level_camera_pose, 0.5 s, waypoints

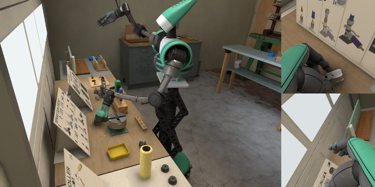R -302 199 1586, -72 51 -47, -48 11 87, 96, tips 15 -12 123, 21 106 124, 4 106 125, -13 107 122, -28 104 102. L -291 808 1147, -38 92 4, 12 1 99, 3, tips 15 -33 124, 17 -59 125, 7 -44 68, -10 -40 61, -21 -40 55. Base. Camera 832, 1 45 89, 100 -3 0
R424550646428551453452511587096t500500500i500500500m500500500r500500500l500500500 L427702537462592504512501599003t500500500i500500500m500500500r500500500l500500500 B500500500

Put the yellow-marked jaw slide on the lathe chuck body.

L428696536464593511531500595000t501485495i502515495m500500496r500499496l500499497
